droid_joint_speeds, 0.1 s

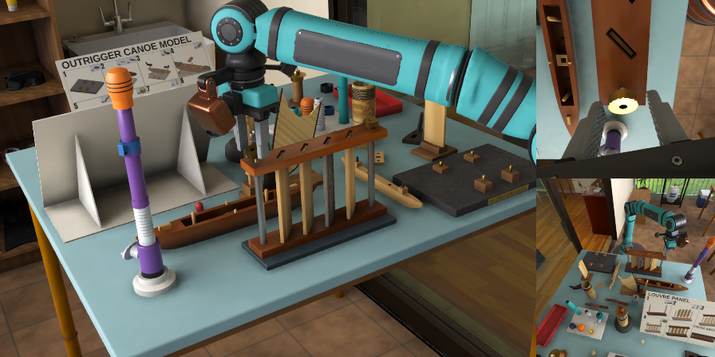R joints -56 10 69 0 101 -66, 439 565 236, 0 0 -100, -85 -53 0, 46. Camera -693 697 724, 89 -12 -44, -17 -98 -7

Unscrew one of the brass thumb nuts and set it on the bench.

[0.00, 0.00, 0.01, 0.00, -0.01, 0.00, 0.58]
